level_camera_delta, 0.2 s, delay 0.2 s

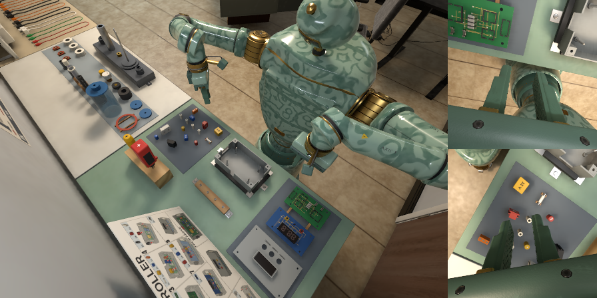R -61 557 552, 16 98 -14, 3 -15 -99, 24. L 248 582 279, -1 100 1, -72 -1 70, 28. Base. Camera 1616, 0 86 51, 100 0 0

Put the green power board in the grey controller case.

R472571468501572469500 L550572423499500499500 B500500500
